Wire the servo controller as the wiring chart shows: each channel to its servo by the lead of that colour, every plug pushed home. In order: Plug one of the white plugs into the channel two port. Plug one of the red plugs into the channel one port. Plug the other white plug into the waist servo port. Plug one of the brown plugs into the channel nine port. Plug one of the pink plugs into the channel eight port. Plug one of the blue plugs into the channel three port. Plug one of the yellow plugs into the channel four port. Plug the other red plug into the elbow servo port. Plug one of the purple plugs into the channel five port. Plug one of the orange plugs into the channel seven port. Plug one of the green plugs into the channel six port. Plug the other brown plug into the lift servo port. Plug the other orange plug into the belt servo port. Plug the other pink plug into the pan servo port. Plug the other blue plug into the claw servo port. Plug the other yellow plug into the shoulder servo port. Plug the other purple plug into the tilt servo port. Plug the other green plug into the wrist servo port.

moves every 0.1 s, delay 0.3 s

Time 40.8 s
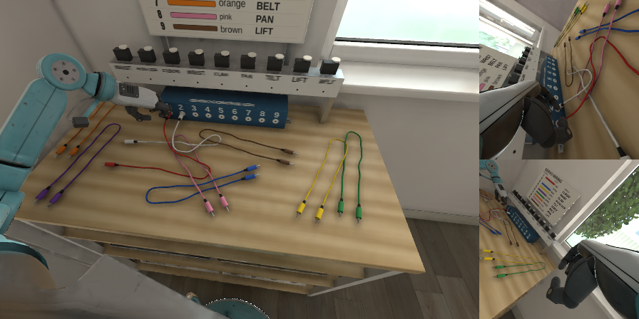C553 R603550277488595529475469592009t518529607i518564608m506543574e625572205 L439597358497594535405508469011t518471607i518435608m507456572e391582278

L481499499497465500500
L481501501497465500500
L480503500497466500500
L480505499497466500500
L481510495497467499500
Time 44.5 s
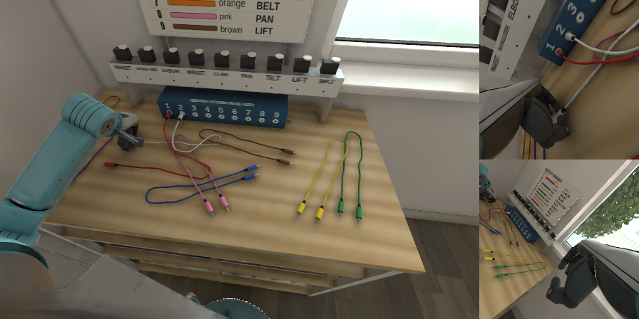C553 R603550277488595529475469592009t518529607i518564608m506543574e625572205 L419614350473596500500500400001t518466605i519443607m507456573e397593268

L500480500t500496499i500505498m500500497
L500486500m500500497
L499492500m500500497
Lm500500497
hold
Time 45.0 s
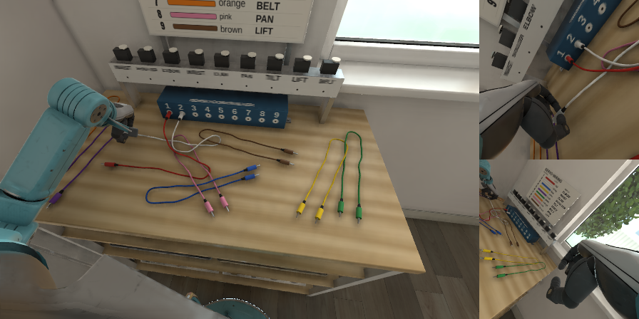C553 R603550277488595529475469592009t518529607i518564608m506543574e625571205 L419604350473596500500500400000t518465606i518443608m507456568e396590273

Lm500499497
L500500500500501500500
L500496500500505500500
L499491501499510499500
L497484501498519498500
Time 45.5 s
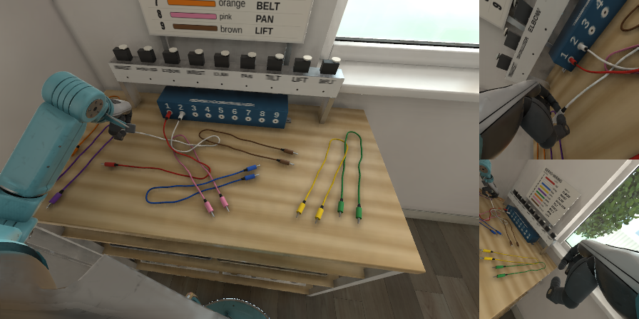C553 R603550277488595529475469592009t518529607i518564608m506543574e625571205 L419603350472596500499500400001t518465606i519443608m507455563e396590273

L496478501497526498500
L495474502496530498500i501506497
L495473502495532498500t501494497i502507496
L496472502495533498500t501493496i502508495
L496473502495533499500t501491496i502509495e492476517
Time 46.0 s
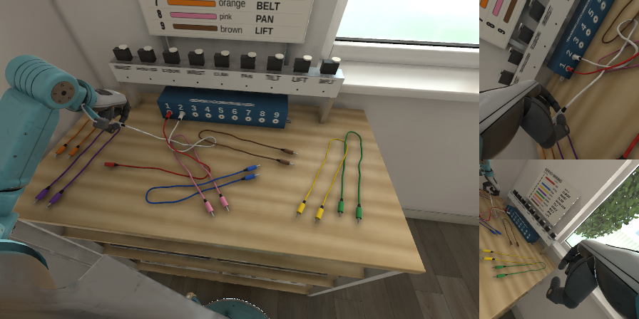C553 R603549277488595529475469592009t518529607i518564608m506543574e625572205 L418594351476597505463496407001t518465606i519443608m507455563e390583273

L496477506495533500500t500490495i501510494
L497483511495533500500t501489495i502511493
L497492518495533501500
L497498523495532501500t501488494i502513493e503468529
L497502525496530502500e514478533
